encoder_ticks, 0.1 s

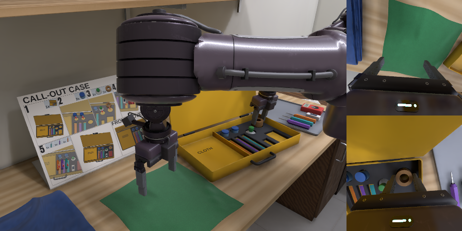R joints 84 76 -114 104 -55 -16 136, 420 -398 822, 15 -6 -99, -36 -93 0, 45. L joints 99 51 -115 106 -71 1 143, 453 244 906, 0 0 -100, 0 -100 0, 110. Torso joints 760. Base. Camera 81 684 1365, 53 -72 -44, -80 -59 0
3003,2912,750,3236,1428,1871,3599,45,3177,2632,734,3251,1243,2055,3678,110,760,0,0,2048

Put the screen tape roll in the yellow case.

2993,2905,747,3230,1439,1869,3598,41,3176,2632,734,3251,1243,2055,3678,110,760,0,0,2048
